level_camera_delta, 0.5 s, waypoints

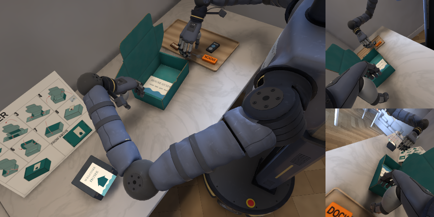R 51 699 748, -3 100 -2, -57 -3 -82, 56, tips 15 9 124, 21 80 125, 4 79 125, -13 81 121, -28 84 109. L -193 643 454, 1 100 0, -65 1 -76, 54, tips 15 -12 125, 21 -81 125, 4 -81 126, -12 -81 121, -28 -84 110. Base. Camera 811, -11 84 53, 99 13 0

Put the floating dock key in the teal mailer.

R567528544500503499489t500509500i500496500m500498500r500497500l500496500 L500500500500500500500t500500500i500501500m500500500r500501500l500500500 B500500500
